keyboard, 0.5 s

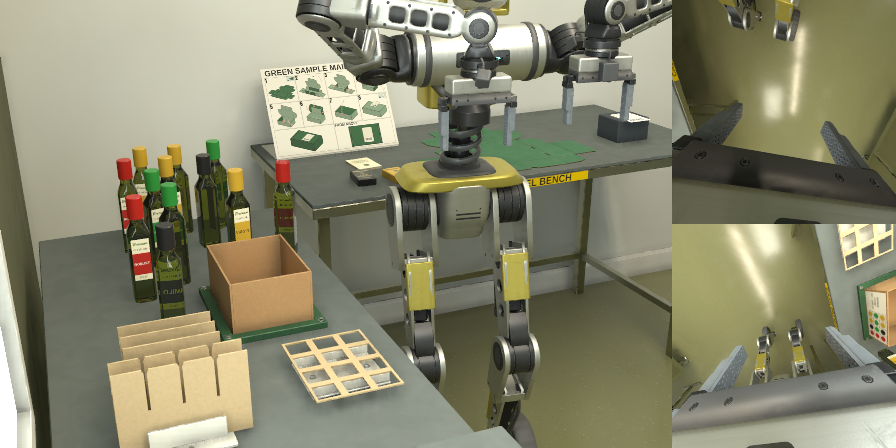R 246 408 1495, 0 100 0, -99 0 -17, 110. L 508 402 1637, 0 100 0, 99 0 17, 110. Base. Camera 1522, -1 35 94, 100 3 0

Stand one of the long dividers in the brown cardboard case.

B 9 0 -3.6
